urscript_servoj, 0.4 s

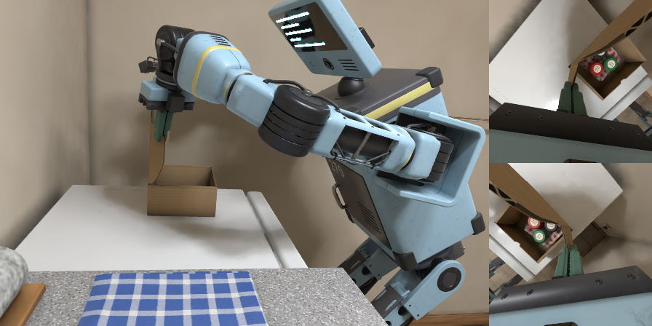R joints 136 32 -82 75 101 -93 -12, 617 -170 1059, 15 22 -96, 85 -52 1, 2. L joints 131 20 -75 71 94 -95 -5, 617 83 1061, 15 -22 -96, -85 -52 -1, 2. Torso joints 351. Base. Camera 576 923 1225, -18 -95 -25, -98 16 9
servoj([2.3656, 0.5563, -1.4344, 1.3135, 1.7652, -1.6229, -0.2177]) # right
rq_move(251) # right
servoj([2.2947, 0.3528, -1.3008, 1.2422, 1.6456, -1.6654, -0.0946]) # left
rq_move(251) # left
set_torso([0.351])
set_base([0.000, 0.000, 0.0000])

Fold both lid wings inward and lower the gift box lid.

servoj([2.3887, 0.5624, -1.4542, 1.4095, 1.7196, -1.6060, 0.1590]) # right
rq_move(254) # right
servoj([2.3274, 0.3568, -1.3490, 1.3291, 1.6190, -1.6446, 0.2767]) # left
rq_move(254) # left
